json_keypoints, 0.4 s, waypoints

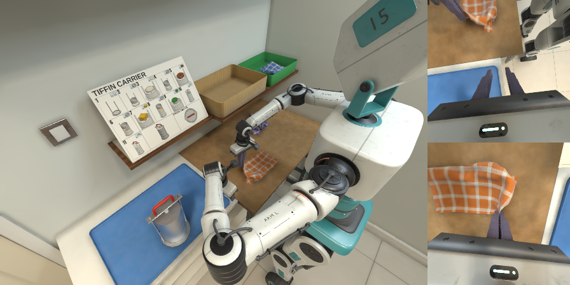R 463 53 46, 1 0 -100, 17 98 0, 3. L 352 280 116, 0 -31 -95, -100 0 0, 39. Base. Camera 30 641 900, 54 -49 -69, -70 -71 -5
{"right": {"points": [462.0, 52.7, 165.8, 460.7, 41.5, 45.8, 464.6, 63.7, 45.8]}, "left": {"points": [352.1, 317.1, 229.8, 322.9, 280.0, 115.6, 381.4, 280.1, 115.6]}, "base": [0.0, 0.0, 0.000]}

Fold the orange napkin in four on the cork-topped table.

{"right": {"points": [458.8, 36.0, 192.7, 454.9, 24.8, 72.7, 463.7, 46.3, 72.7]}, "left": {"points": [352.2, 317.1, 229.5, 323.0, 280.0, 115.3, 381.5, 280.1, 115.3]}}
